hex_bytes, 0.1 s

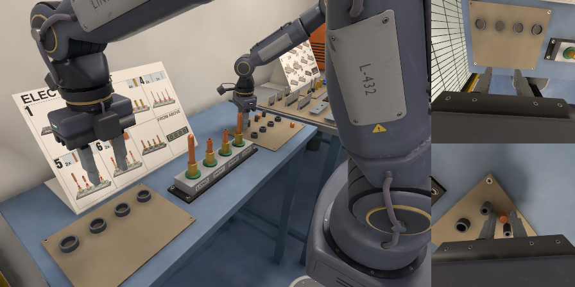R 103 434 892, 1 100 0, -31 0 95, 28. L -187 264 364, 0 100 0, 63 0 77, 42. Base. Camera 448, 0 50 86, 100 0 0

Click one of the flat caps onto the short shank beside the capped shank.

800800800800800800FFF8008008008008008009F1800800800
